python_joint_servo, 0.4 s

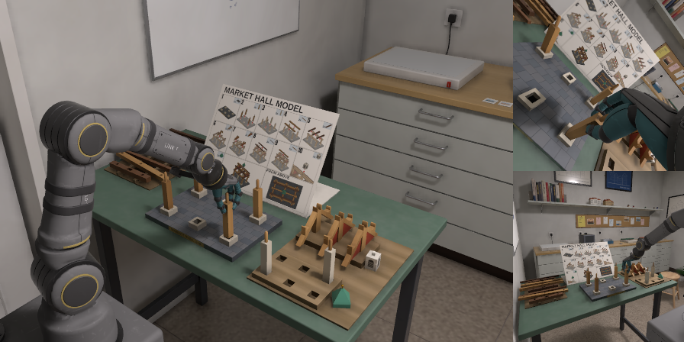R joints 13 7 14 120 -3 15 1, 503 19 121, 2 0 -100, 100 2 2, 13, tips 13 27 104, 18 53 105, 3 53 105. Torso joints 507. Base. Camera -295 -701 803, 69 54 -48, 62 -79 0
arm.servo_j([0.224, 0.115, 0.240, 2.097, -0.048, 0.263, 0.026])
arm.gripper.move(0.013)
arm.move_thumb(0.013, 0.027, 0.104)
arm.move_index(0.018, 0.053, 0.105)
arm.move_middle(0.003, 0.053, 0.105)
torso.move(0.507)
base.move(0.000, 0.000, 0.000)

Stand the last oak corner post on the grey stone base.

arm.servo_j([0.205, 0.150, 0.222, 2.115, -0.081, 0.210, 0.055])
arm.gripper.move(0.000)
arm.move_thumb(0.013, 0.037, 0.101)
arm.move_index(0.018, 0.046, 0.103)
arm.move_middle(0.003, 0.049, 0.103)
base.move(0.000, 0.000, 0.001)
